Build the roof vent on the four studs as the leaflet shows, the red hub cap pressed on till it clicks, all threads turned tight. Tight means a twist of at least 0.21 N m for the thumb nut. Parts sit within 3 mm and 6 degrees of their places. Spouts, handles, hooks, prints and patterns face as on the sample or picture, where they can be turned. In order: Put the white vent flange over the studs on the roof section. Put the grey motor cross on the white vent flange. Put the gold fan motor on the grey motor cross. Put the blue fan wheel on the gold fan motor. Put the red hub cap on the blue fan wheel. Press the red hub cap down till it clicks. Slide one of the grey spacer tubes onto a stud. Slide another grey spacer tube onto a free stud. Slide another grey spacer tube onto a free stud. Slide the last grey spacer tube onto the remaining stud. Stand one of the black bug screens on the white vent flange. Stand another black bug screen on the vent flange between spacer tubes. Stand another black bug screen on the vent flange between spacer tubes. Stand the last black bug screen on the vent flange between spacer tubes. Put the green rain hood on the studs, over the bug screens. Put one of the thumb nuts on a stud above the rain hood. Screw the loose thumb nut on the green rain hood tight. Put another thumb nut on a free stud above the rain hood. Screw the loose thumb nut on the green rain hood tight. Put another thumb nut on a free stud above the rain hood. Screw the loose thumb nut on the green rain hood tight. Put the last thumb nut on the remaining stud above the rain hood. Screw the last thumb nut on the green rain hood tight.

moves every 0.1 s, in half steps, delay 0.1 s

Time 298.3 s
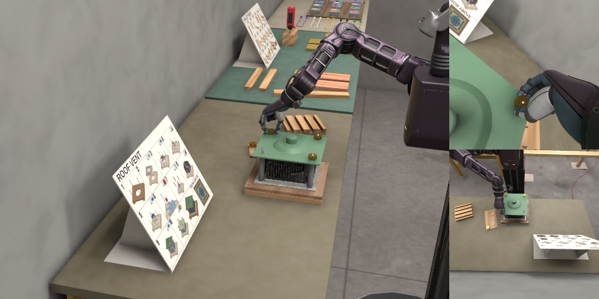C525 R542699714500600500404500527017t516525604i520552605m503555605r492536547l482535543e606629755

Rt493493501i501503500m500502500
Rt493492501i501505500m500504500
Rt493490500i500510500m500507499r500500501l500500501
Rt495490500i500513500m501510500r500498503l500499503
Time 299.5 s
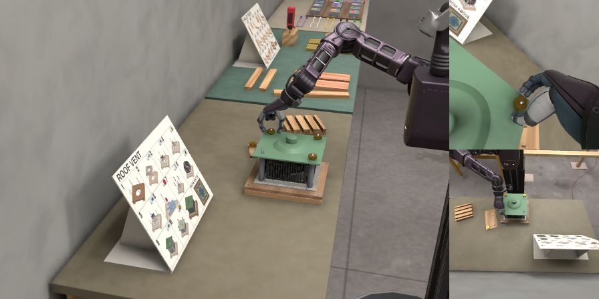C525 R542698714500600500404500528039t512513604i520565605m505565605r492534554l482532549e606628755

R490460536500480500500e529484532
R485486557500470500500e529502542
R482518568500464500500
R479542572500460500500
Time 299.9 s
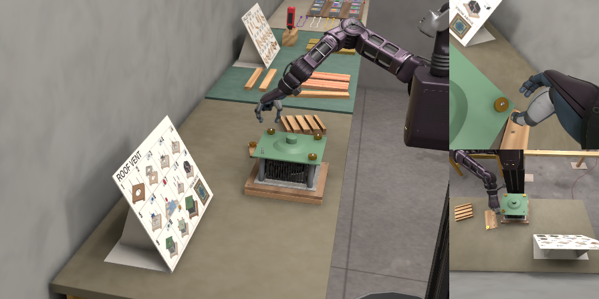C525 R540693722500600500401500512039t512513604i520565605m505565605r492534555l482533550e611626761

R479554572500458502500
R479556572500460502500
R481558572502460502500
R479558572502460500500
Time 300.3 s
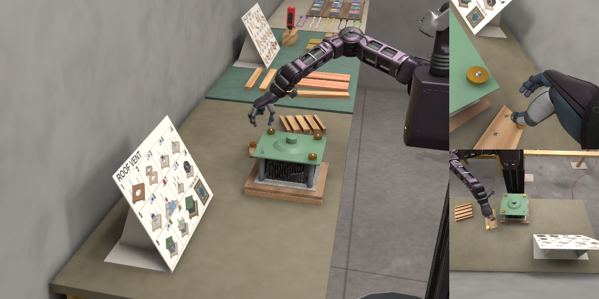C525 R535703737500600499401500485039t512513604i520565605m505565605r492534555l482533550e615636770

R479560570502460500500
R479566570502458502500
R484574563500464502500
R490584542500474502500
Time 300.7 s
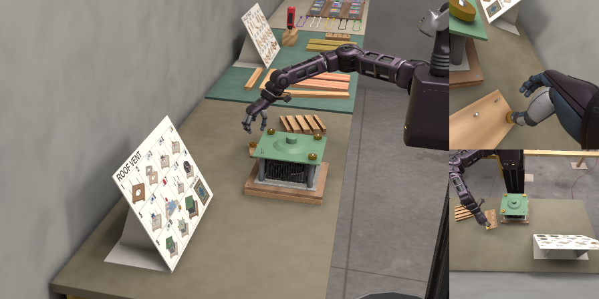C525 R531716752500600500409500459039t512513604i520565605m505565605r492534555l482533550e615652773

R497580521502486502500
R499560504502494502500
R500536500
hold
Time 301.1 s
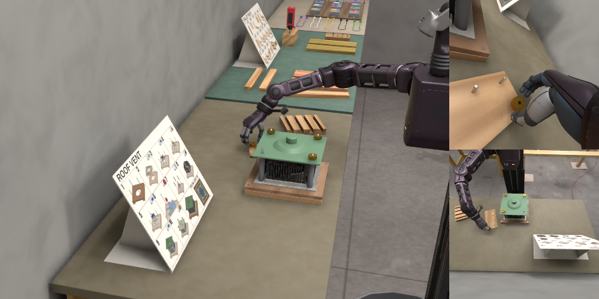C525 R530730756500600500413500451039t512513604i520565605m505565605r492534555l482533550e613666769

R502502498
hold
hold
Rt501502500i497496500m498496500
Rt502512500i498495501m498493501
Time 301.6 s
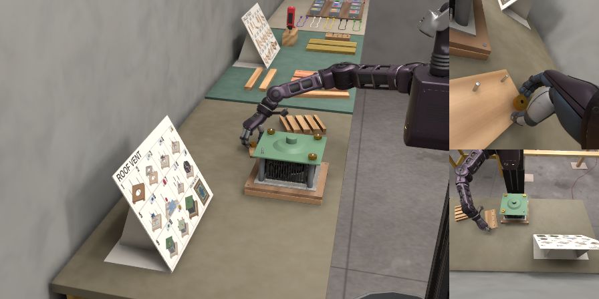C525 R530731756500600500413500451039t512513604i520565605m505565605r492534555l482533550e612667769

Ri499495501m499493501
Ri500494501m500493500
Rt500504500i499493499m500494499
Rt500504500i499491499m500493498
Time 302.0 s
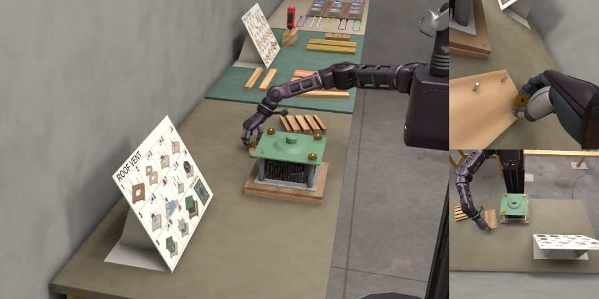C525 R530731756500600500413500451023t514523605i518559606m503557606r492534555l482533550e612667769

Rt500507500i499490498m500491498
Rt500511499i499490498m500490497
Rt500515497i499490497
Rt500517496m501493496
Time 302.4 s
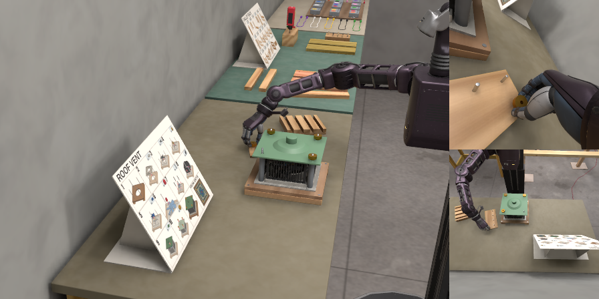C525 R530731756500600500413500451021t514520606i517554606m503552605r492534555l482533550e612667769

Rm502495497
hold
hold
R502486498
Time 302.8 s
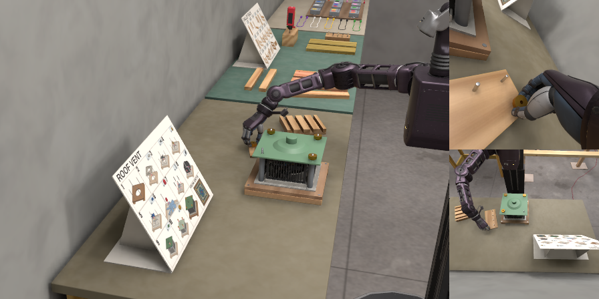C525 R530731756500600500413500451020t514521606i517554606m504552605r492534555l482533550e612667769

R502468498e501474508
R501438494500498500500
R500412488
R502394477500494500500
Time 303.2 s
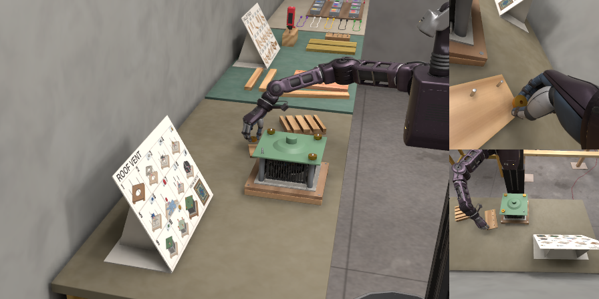C525 R530723755500600500413500450020t514521606i517555606m504553605r492534555l482533550e613663770

R503386465500490500500
R504390447500484498500e495436495
R503398429500480498500
R502414411500476498500
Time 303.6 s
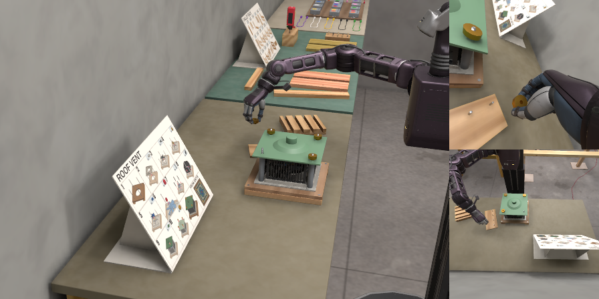C525 R530702748500600500417500444020t514521606i517555606m504552605r492534555l482533550e613651772

R504430396500472498500
R504448388500468498500
R504464382500466498500
R503476378500466498500e465486445
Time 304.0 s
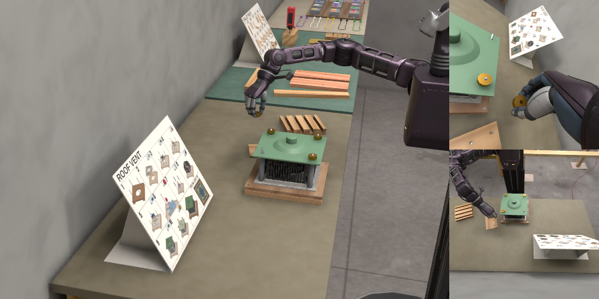C525 R531689728501600500430501429020t514521606i517555606m504552605r492534555l482533550e609644766

R503486376500466498500
R504490374500466498500
R505492376500466498500
R505494378500466500500
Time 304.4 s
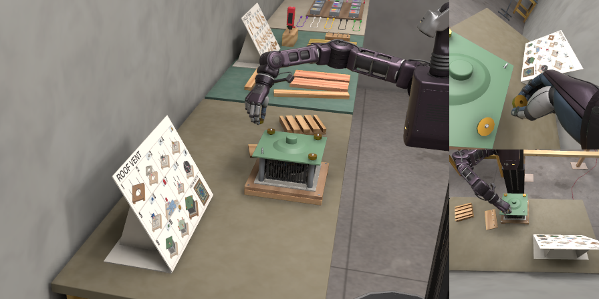C525 R531687704503600501448502414020t514521606i517555606m504552605r492534555l482533550e601642753

R505496376500464500500e465506406
R504506386500468500500e469510406
R505520402500472498500e478518410
R504530437498482498500
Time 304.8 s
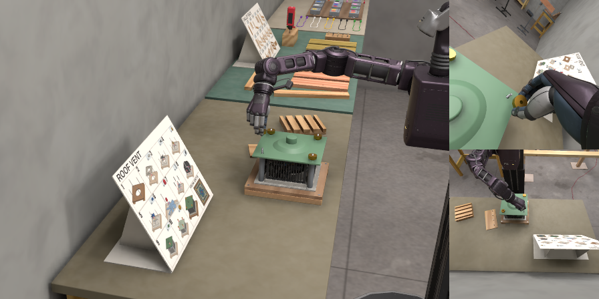C525 R532687681503600501469502405020t514521606i517555606m504552605r492534555l482533550e594644736

R501528469498492500500
R501518494
hold
hold
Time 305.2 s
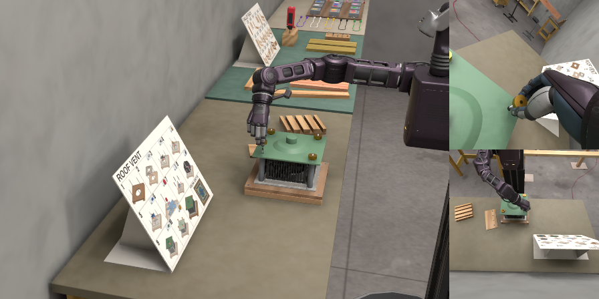C525 R532692676504600501475502403020t514521606i517555606m504552605r492534555l482533550e592648728

R502498498
hold
R502500498502500500500
R502502498504500497500
R502506498506500497500
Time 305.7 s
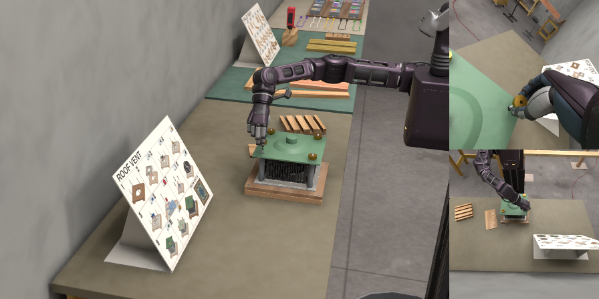C525 R532692675504600501475502403020t514521606i517555606m504552605r492534555l482533550e592648728

R499508496505500495500
R500510498
R502510498504500497500
R502512500
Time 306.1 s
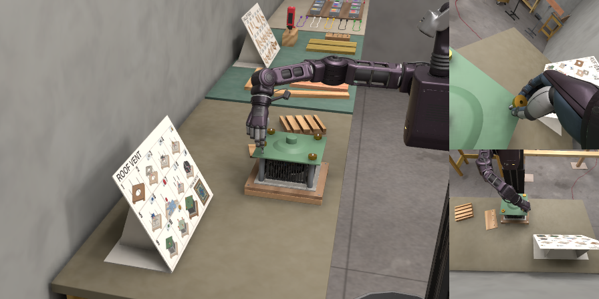C525 R532694675506600504475505403020t514521606i517555606m504552605r492534555l482533550e592649724

R502512500
R502512498
R502498498
hold
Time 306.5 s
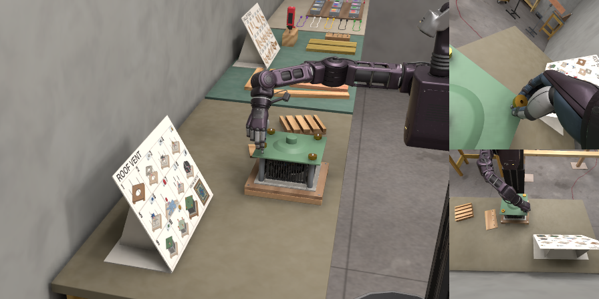C525 R532695675507600505475506403020t513521606i517554606m504552605r492534555l482533550e592650724

R502498500
hold
hold
hold
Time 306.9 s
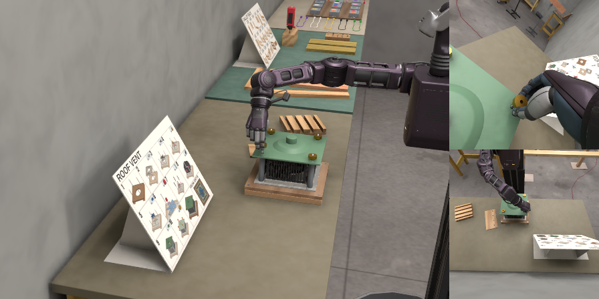C525 R532695675507600505475507403020t513521606i517554606m504552604r492534555l482533550e592649724

hold
R502496500498500498500
hold
R502500500498500498500
R502506500
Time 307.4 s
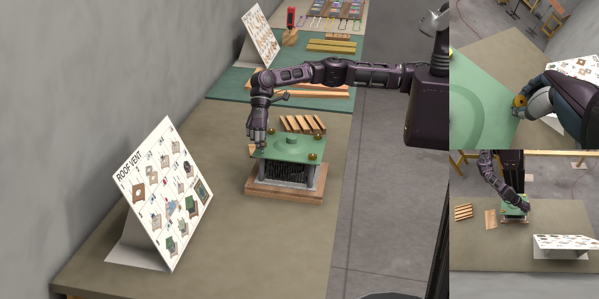C525 R532695676508600504475506403020t513521606i517554606m504552604r492534555l482533550e592650724

R502510500
R502512500
R502512498
R502512498
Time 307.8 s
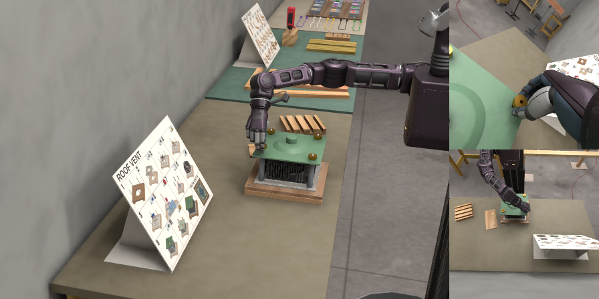C525 R532697676508600503475505403020t513521606i517554606m504552604r492534555l482533550e592651724

R502512498
R502512500
R502508500
hold
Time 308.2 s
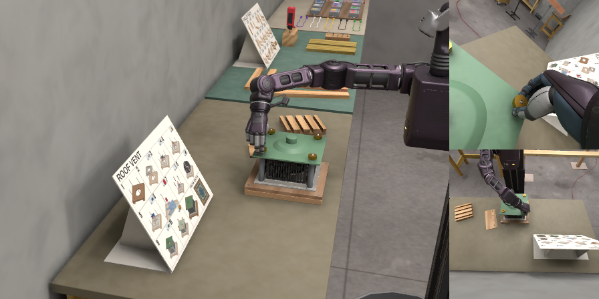C525 R532699676508600503475505403020t513521606i517554605m504552604r492534555l482533550e592652724

R502500498
hold
hold
hold
hold
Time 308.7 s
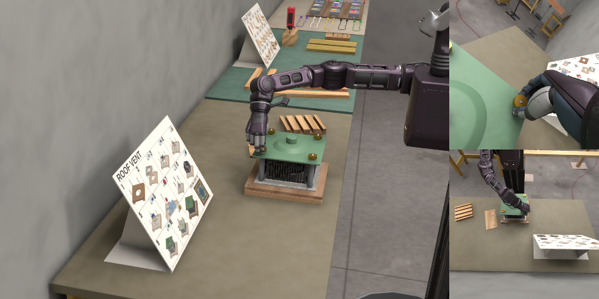C525 R532699676508600503475505403020t513521606i517554605m504552604r492534555l482533550e592652724

hold
Rt499504499i500493498m499501501
Rt500502499i500497499
Rt500499500i500501500m500501500
Rt500498500i499504500m501502499
Rt500496500i499505500m501504499
Rt500494499i501509500m501509500
Rt500498499i502504500m500507501
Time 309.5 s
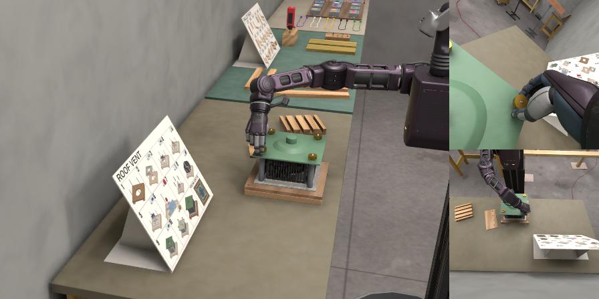C525 R532699676508600504475505403027t513517606i517557605m504555604r492534555l482533550e592652724

Rt500501499i503502500m500504501
R504498499
R524498500498500502500m501500500
R545500505497500507500t500501500
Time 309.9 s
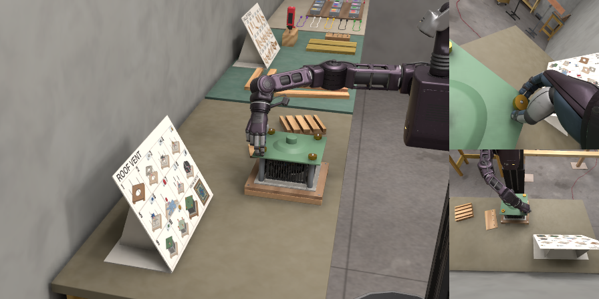C525 R532699676508600504475505403034t513516605i519562605m505562605r492534555l482533550e592652724

R527500516495500509500t500501500
R488500524495500507500
R450500518497500507500
R438502508499500506500m499494499
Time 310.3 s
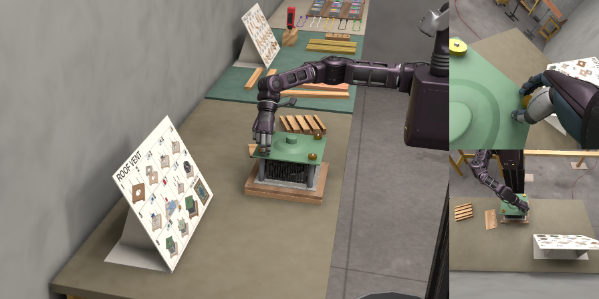C525 R536699678503600501475502403035t513516605i520562605m506567606r492534555l482533550e593652734

R452502491499500506500i499497500m499494499
R478502475m499499500
R512498464
R539496463m500501500
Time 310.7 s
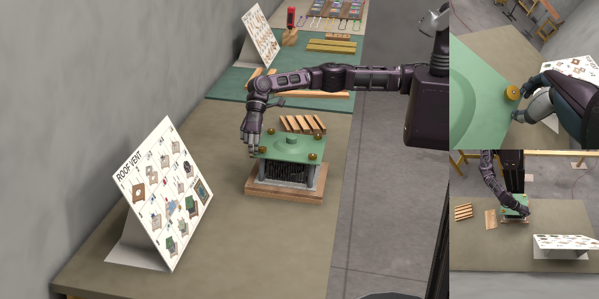C525 R526700677500600500475500403032t513517605i520562606m505561605r492534555l482533550e592654722

R555498479
R564498492t503502500
R554498506t507506500e514482561
R530498522e511484545
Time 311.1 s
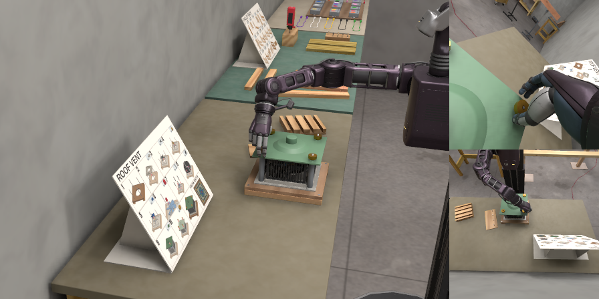C525 R535699673500600500475500403036t510513605i520561606m505562605r492534555l482533550e593653733

R491500532t501501500e504498514
R463502532t499500500e495512483
R444502519
R438500508
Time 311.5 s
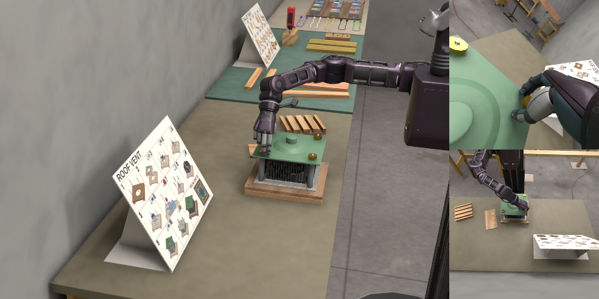C525 R535699678500600499475499403034t513517605i520561606m506566606r492534555l482533550e594652737

R454502491m499495499
R478500475m500498500
R510498464
R539496463
